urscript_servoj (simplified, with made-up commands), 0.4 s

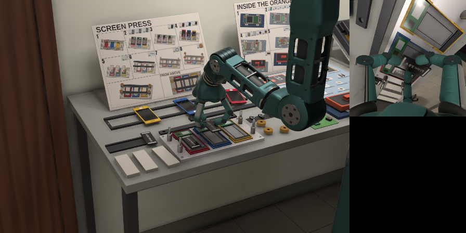R joints 24 -10 118 -10 -69 -165, 352 -137 911, 0 0 -100, -79 62 0, 35, tips 0 -24 135, 24 14 136, -22 13 137. Torso joints 802. Base. Camera -89 1045 1596, 38 -80 -46, -90 -43 1
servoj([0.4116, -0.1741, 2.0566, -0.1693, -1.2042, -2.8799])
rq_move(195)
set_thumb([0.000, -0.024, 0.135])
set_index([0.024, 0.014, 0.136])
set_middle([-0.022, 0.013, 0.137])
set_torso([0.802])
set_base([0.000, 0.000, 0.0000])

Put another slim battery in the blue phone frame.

servoj([0.4398, -0.1958, 1.9971, -0.1627, -1.1233, -2.8903])
rq_move(221)
set_thumb([0.000, -0.023, 0.135])
set_index([0.016, 0.010, 0.133])
set_middle([-0.014, 0.009, 0.132])
